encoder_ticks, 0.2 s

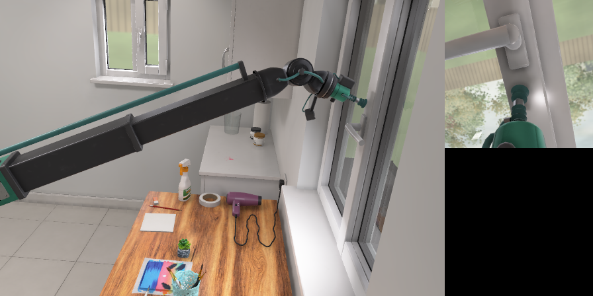R joints 79 112 286 308 -15 -44 15, 248 -1159 1534, 0 -93 -36, 100 1 0, 40. Torso joints 709. Camera -721 -829 1780, 93 3 -38, 5 -100 5
2942,3318,286,308,1878,1547,2218,40,709

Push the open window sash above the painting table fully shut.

2959,3330,282,304,1928,1448,2175,40,709
